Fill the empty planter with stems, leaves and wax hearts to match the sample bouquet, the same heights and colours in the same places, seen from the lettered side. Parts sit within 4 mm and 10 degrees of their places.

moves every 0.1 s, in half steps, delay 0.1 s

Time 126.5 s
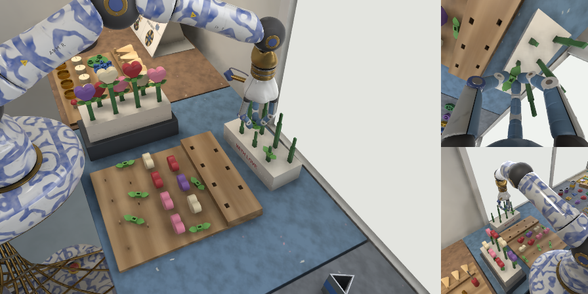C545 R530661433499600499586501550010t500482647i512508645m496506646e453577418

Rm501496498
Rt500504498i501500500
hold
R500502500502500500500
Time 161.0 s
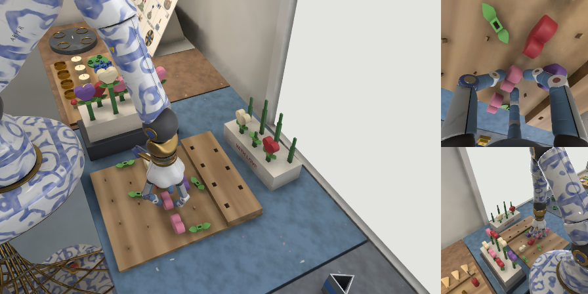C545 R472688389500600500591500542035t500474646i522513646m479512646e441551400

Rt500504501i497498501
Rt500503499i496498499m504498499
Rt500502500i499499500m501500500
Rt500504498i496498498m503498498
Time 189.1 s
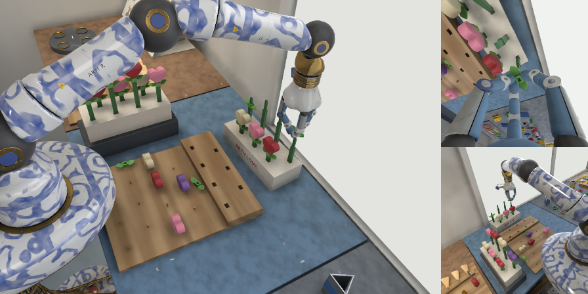C545 R552654418500600500588500453007t500493647i518510647m494503647e472579405

R503518497503500505500
R502520498503500505500
R502518500
R500518500
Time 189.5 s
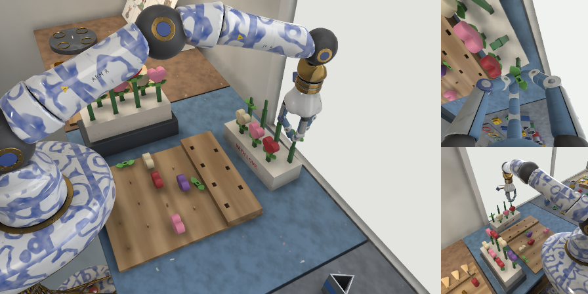C545 R552658418497600501588504452007t500493647i518510647m494503647e475582403

R500520500
R500526500
R500528500
R500524500
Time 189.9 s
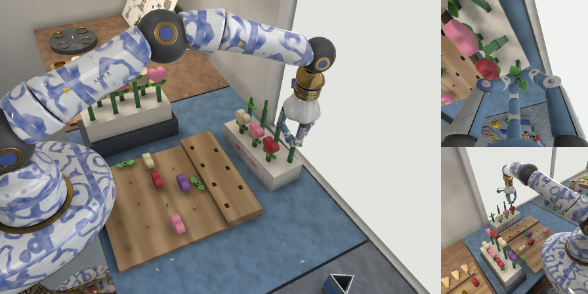C545 R552663418497600501588504452007t500493647i518510647m494503647e475584403

R500520500
R500510500
hold
hold
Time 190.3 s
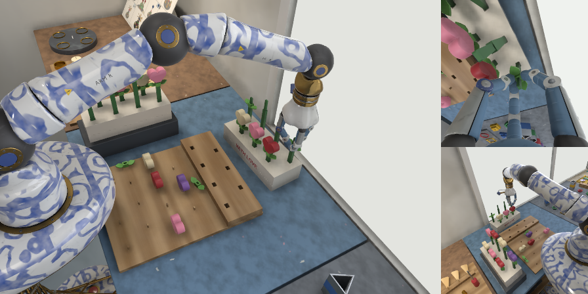C545 R552667418497600501588503452007t500493647i518510647m494503647e476586404

Rt500503498i494497498m505498497
Rt500501499i498499499m502499499
Rt500499500i501500500m499500500
Rt500499500i501501500m499501500
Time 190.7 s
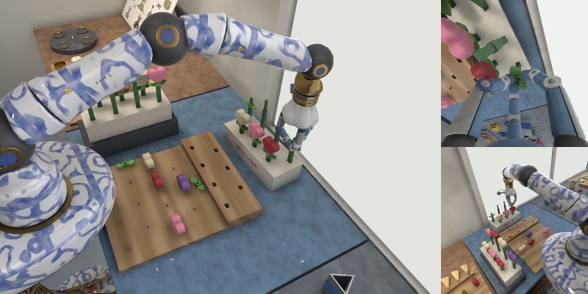C545 R552667418497600501588503452008t500492646i519510647m494503647e476586404

Rt500498500i502501500m498501500
Rt500497500i502501500m498502500
Rt500493500i505503500m494504500
Rt500486500i508505499m487508500
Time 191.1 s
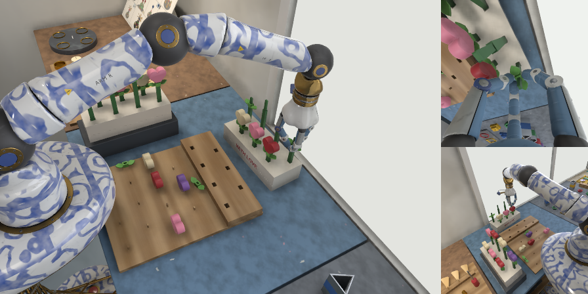C545 R552667418497600501588504452013t500489646i521512647m492504647e476586404

Rt500486500i508505499m487508500
Ri505503500
Rt500496500i501500500
Ri498499500
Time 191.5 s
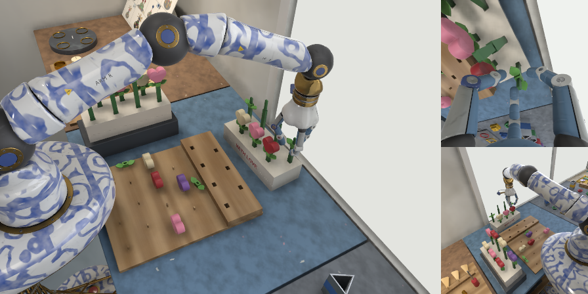C545 R552667418497600501588503452038t500475646i528516647m479512647e476586404

R500498500i496498500
R500482500i495498500
R498464500i495498500
R490452498i497498500
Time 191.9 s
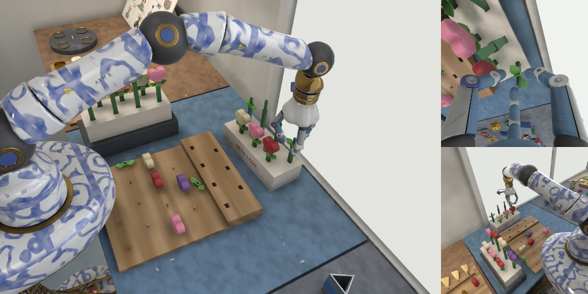C545 R552664418497600501588504452037t500475647i525514647m478513647e476585404

R479450495500502500500t500496500i501500500m497502500e475460511
R453458489t500495500i503502500m496503500e452440522
R425472485498504500500
R408488481498504500500i502501500m498501500
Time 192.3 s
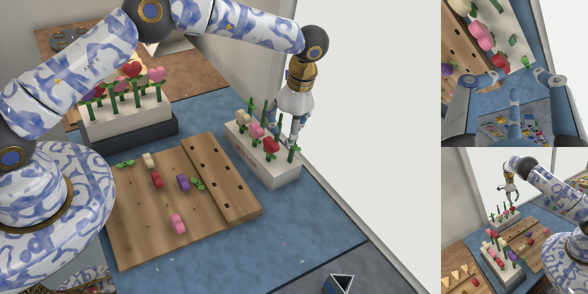C545 R545655416497600502587503451041t500471647i525514647m475514647e469575406

R402502482498504500500
R402512480498504500500
R404516480498504500500
R404522480498504500500
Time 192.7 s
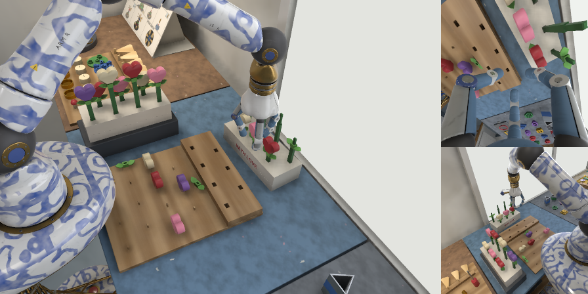C545 R523656412499600501586502448044t500470647i526515647m474515647e453559409

R404528480498504502500
R406530481500504502500
R408534481500504500500e454474496
R412540482498504500500e461482499
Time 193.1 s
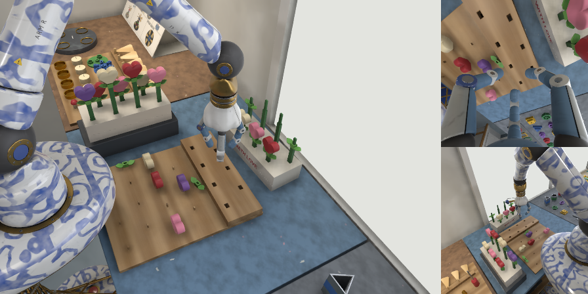C545 R502662407500600501584501446044t500470647i526515647m474515647e440549407

R413546484498504500500
R420552484500504500500
R431556486500504502500
R453554491
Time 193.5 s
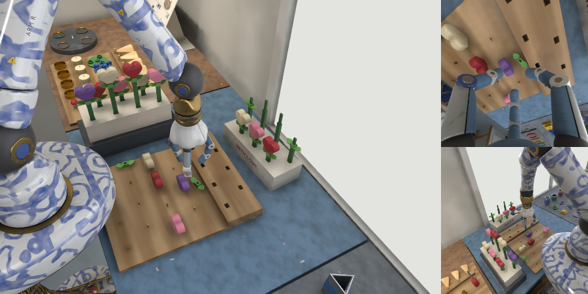C545 R484673403501600501582500443044t500470647i526515647m474515647e434545405

R475546494
R490524498500500500500
R498506500
hold
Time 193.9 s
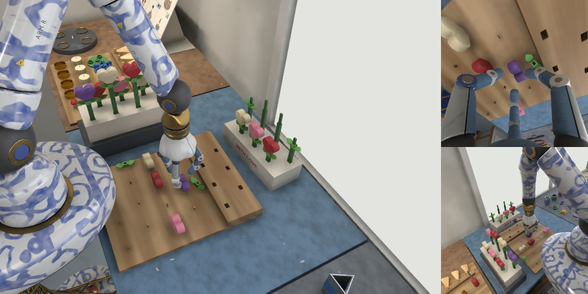C545 R479681402500600500582500442044t500470647i526515647m474515647e438548407

hold
R500508498
R500516498
R502522500
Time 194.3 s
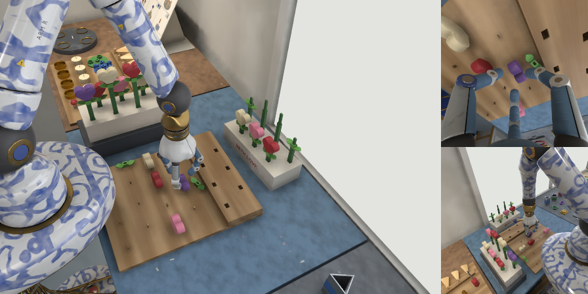C545 R479682402500600500582500442044t500470647i526515647m474515647e439548407

R502526500
R500522500
R500516500t500503500i498499500m502499500
R500510500t500503499i496498499m504498499
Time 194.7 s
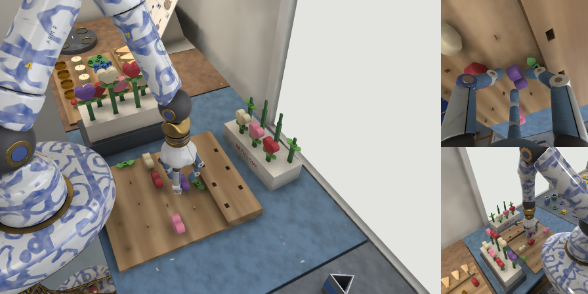C545 R479687402500600500582500442044t500470647i526515647m474515647e443551408

R500506500t500502500i498499500m502499500
Rt500502499i497498499m503498499
Rt500500501i501500500m499500500
Rt500502500i498499500m502499500
Rt500504501i497498501m503498501
Rt500505500
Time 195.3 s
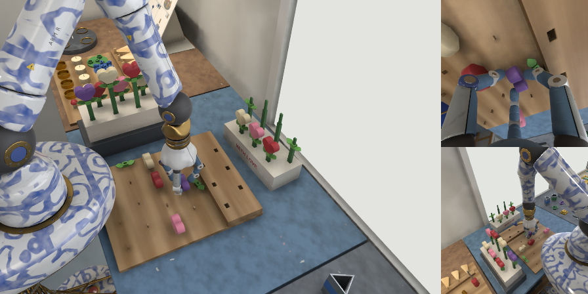C545 R479688402500600500582500442037t500473646i523513646m477513646e444552408

Rt500501500i498499500m502499500
Rt500506498i493496497m507496497
Rt500502500i497498499m503498499
Rt500505498i493496497m507496497
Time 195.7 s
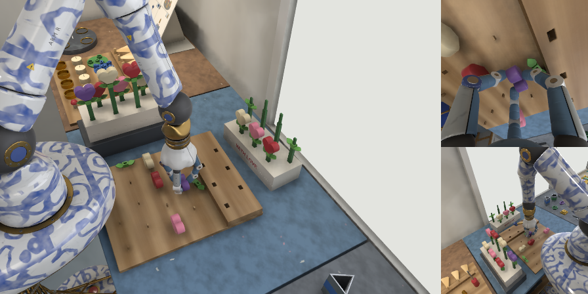C545 R479688402500600500582500442029t500477646i520511646m480511646e444552408

Rt500504498i493496497
Rt500504498m505498498
Rt500502499i494497498m504500499
Rt500503499i493496497m505500499
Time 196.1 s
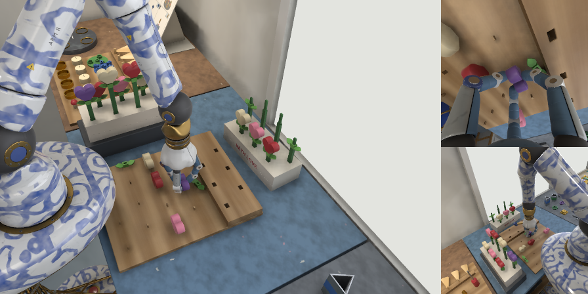C545 R479688402500600500582500442025t500480645i519511646m483508645e444552408

hold
Ri492495497
R500496500t500502500i494496498
R500480500m504501499
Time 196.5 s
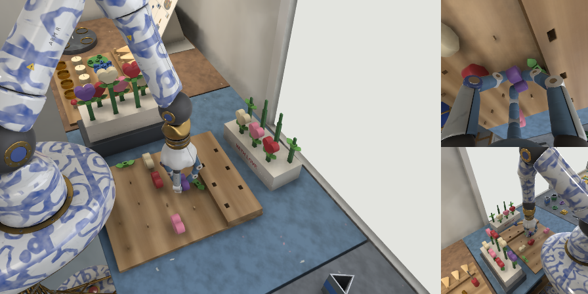C545 R479688402500600500582500442025t500480645i519511646m483509646e444552408

R504460499t500501500i495497498m503501499
R524442503500498500500i496498498m502502500
R547430511i497499499m501500500
R566430515500498500500t500499500m500501500
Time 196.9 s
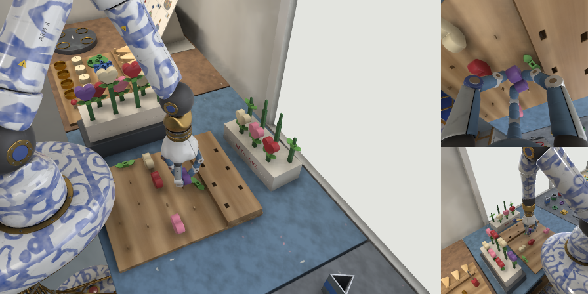C545 R481680403500600500582500443025t500479646i520511647m483509646e439548407

R580438516498496500500i497499499e500506510
R590444519498496500500i498499499m500501500e515516516
R594450521500496500500e528522513
R594454519500496500500t500501500
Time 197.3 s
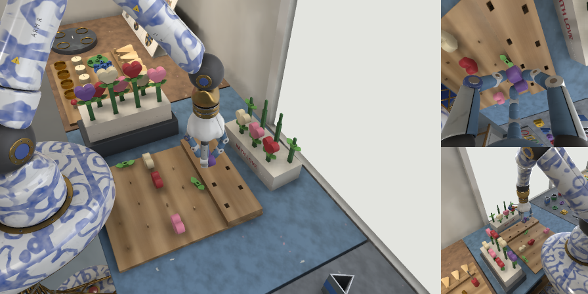C545 R498666406500600500583500445027t500479646i520511647m482509646e438548408

R594458519500496500500i497498499m502500500
R596460520500496498500t500502500i496498499
R598464520500496498500
R598468520500496498500t500500499i497498499m501501499
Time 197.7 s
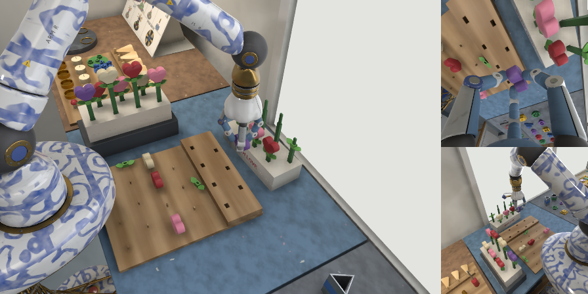C545 R519656411499600500585500447026t500479646i520511647m482509646e448555409

R599470523500496498500i498498499
R599476523502496498500t500499500m500501500
R594484521502496498500
R571500514t500503499i493497497m504498498
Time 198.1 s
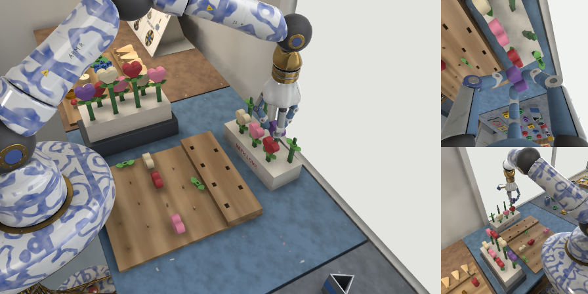C545 R541650416499600499587500450027t500479646i520511647m482509646e463568407

R547510511500498498500t500504499m505498498
R523508505t500503499i494497498m504499499
R508502502i495497498
Rt500501500i496497499m503501500
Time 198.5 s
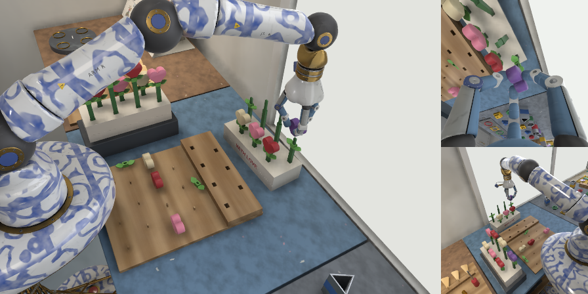C545 R552651418499600499587500451025t500480646i519511646m483508645e473579404

Ri497498499m502501500
R500502502502500498500t500499500i498498499m501502500
R500508500503498497500
R500516498503496497500m500502500
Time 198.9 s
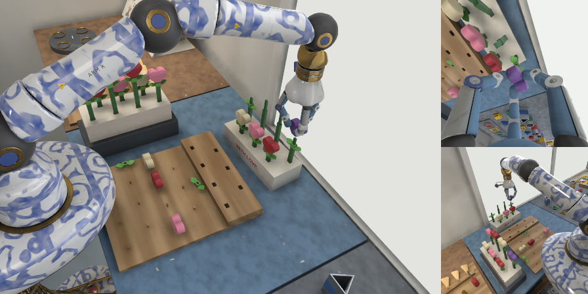C545 R552651418500600500587500451026t500479646i520511647m483509646e473579404

R500518500i498499499m500501500
R502516500
R500518500t500501500i496499499m501500499
R500520498t500502500i495498499m502500499
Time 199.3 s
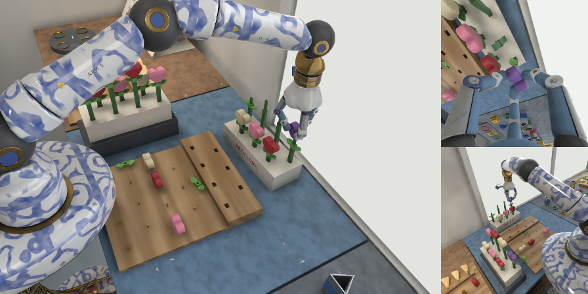C545 R553654418501600501588499453027t500479646i520511647m482509646e472579404

R500518500m502499499
R500514500
R500508500i497498499m501501500
Rt500500499
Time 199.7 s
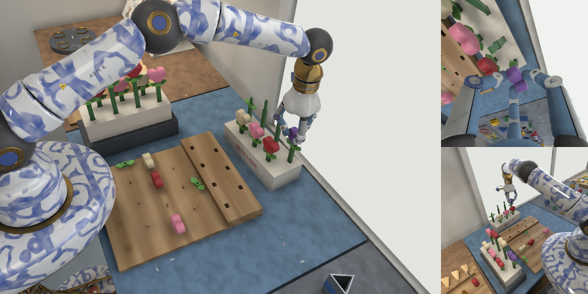C545 R553659418501600501588499453026t500479646i519511647m482509646e473580405

Ri498498499m501502500
Rt500499500
Ri499499499m500501500
Ri499500500
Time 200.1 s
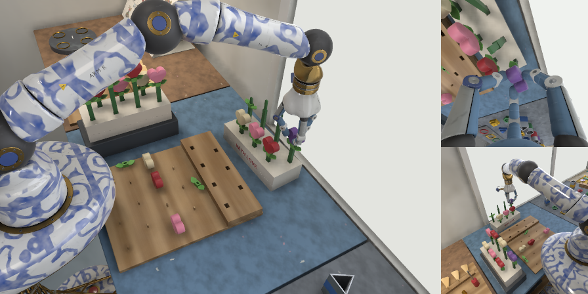C545 R553659418502600501588499453026t500479646i520511647m482509646e473580405

Ri500501500m499500500
Rt500499500i501501500m499501500
Rt500498500i502501500m498501500
Rt500497500i502501500m497502500
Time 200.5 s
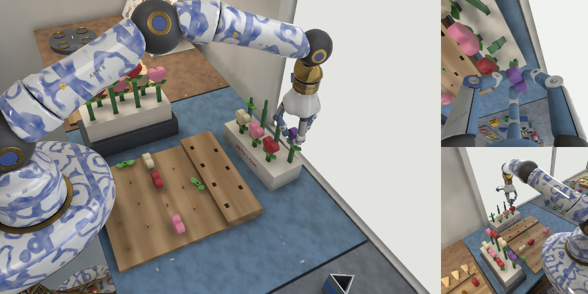C545 R553659418502600501588499453028t500478646i521512647m481509646e473580405

Rt500494500i505503500m494504500
Rt500494501i505503500m494504501
Rm495504501
Rt500497501i502501500
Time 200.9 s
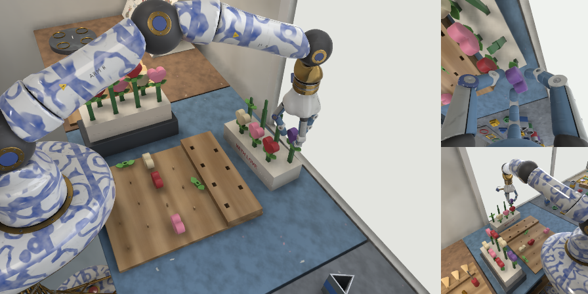C545 R553659418502600501588499453040t500472646i525515647m476513646e473580405

R498496500t500498500
R498480500
R495462497e491484502
R475458482e474462506
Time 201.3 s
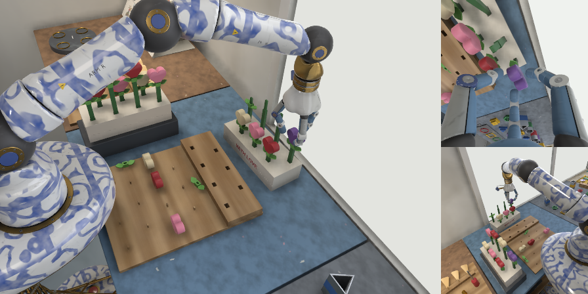C545 R552656418502600501588499453044t500470647i526515647m474515647e472579405

R452464468500502500500
R430478455500504502500
R414494445500504502500
R407506442498504502500
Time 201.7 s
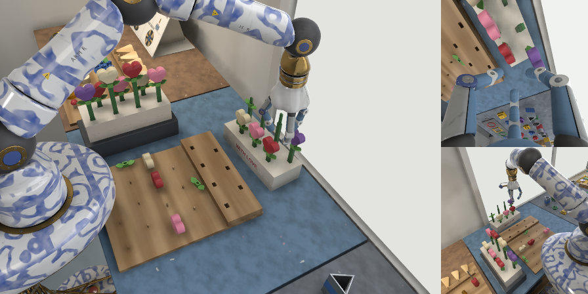C545 R541650410502600502587499451044t500470647i526515647m474515647e463567406

R405514441498506502500
R407520442e447448490
R411524441499504504500
R411530443497504503500
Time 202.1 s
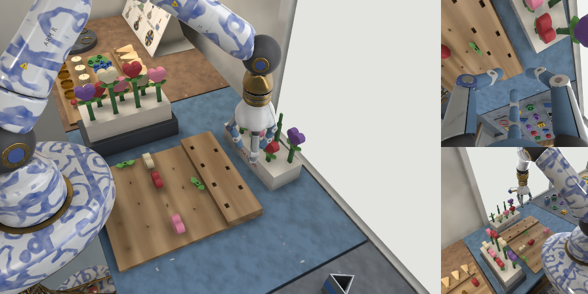C545 R520653398502600502586499448044t500470647i526515647m474515647e450552403

R411534443498504502500
R411536443500504502500
R414538444500504502500
R416542446498504502500
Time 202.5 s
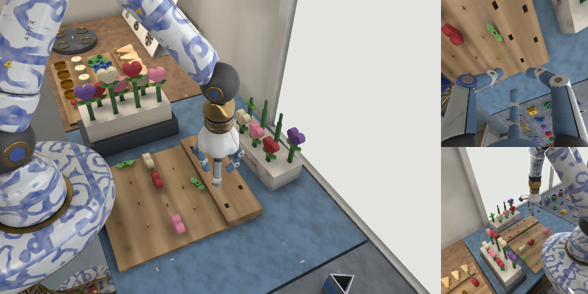C545 R500661385501600501584500446044t500470647i526515647m474515647e442544397

R417548448498504502500
R423556452500504502500e515500481
R432560456500504502500
R452558468
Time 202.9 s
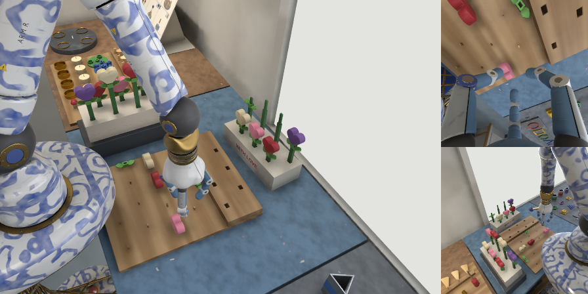C545 R483672374501600501582500443044t500469647i526515647m474515647e442541391

R471548481
R488528491
hold
hold
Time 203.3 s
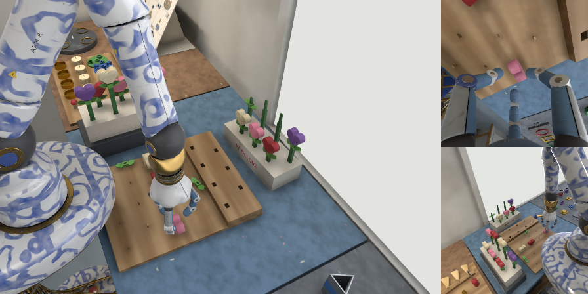C545 R477681370500600500582500443044t500469647i526515647m474515647e449543387

hold
R502508502
R502516502
R502522500
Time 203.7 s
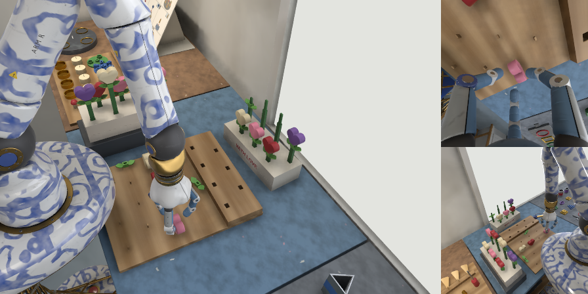C545 R477682370500600500582500443044t500469647i526515647m474515647e450544387

R500524500
R500522500
R500516502t500503500i498498500m502499500
R500510500t500503499i495497498m504498499
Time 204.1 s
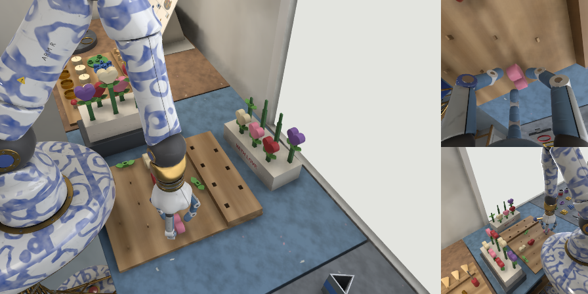C545 R477687370500600500582500443044t500470647i526515647m474515647e456547385

R500504500t500502500i498499500m502499500
hold
R500500500
Rt500502500i498499500m502499500
Rt500505500i495497500m504498500
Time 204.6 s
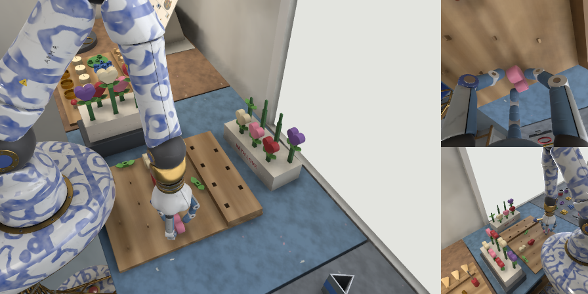C545 R477688370500600500582500443039t500472647i524514647m476514647e457548384

Rm504498500
Rt500502499i498498499m502499499
Rt500505498i493496497m507496497
Rt500501500i498499499m502499500
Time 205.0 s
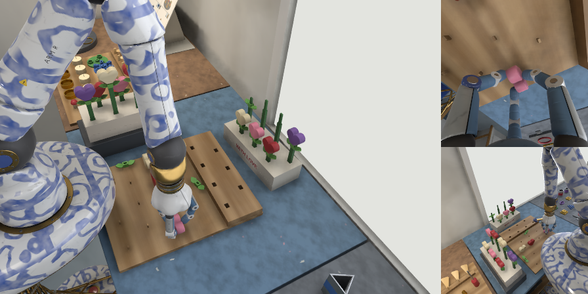C545 R477688370500600500582500443031t500476646i520511647m480512646e457548384

Rt500504499i494497498m505497499
Rt500504499i493496497m505498498
Rm506498497
Rt500504499
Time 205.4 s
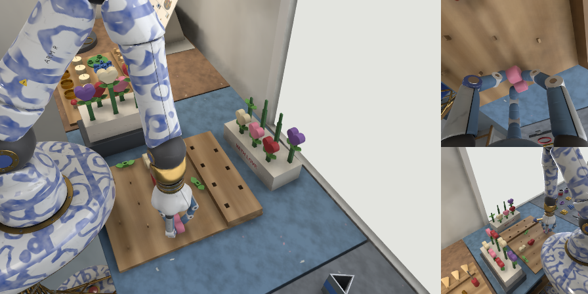C545 R477688370500600500582500443026t500479646i519511646m482509645e457548384

Rm505499499
Ri493496497
hold
R500496500i494496498m504500499
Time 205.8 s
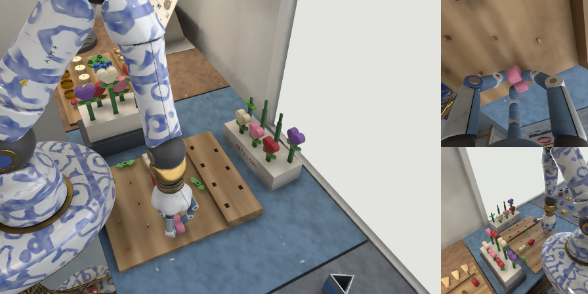C545 R477688370500600500582500443025t500479646i519511646m483509646e457548384

R500482500t500502499i495497498m503501499
R503464505t500501499
R512448521500498500500i496497499m502501500
R522438540
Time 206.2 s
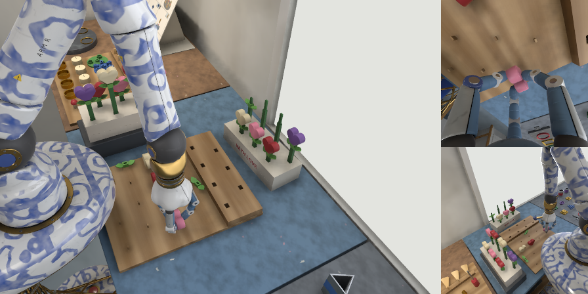C545 R478683371501600500582500443026t500479646i519511646m482509646e453545386

R530436556t500502499i493496497m504500498
R536442568500498502500t500503499m504498498
R542448577i493496497
R545452582498496500500
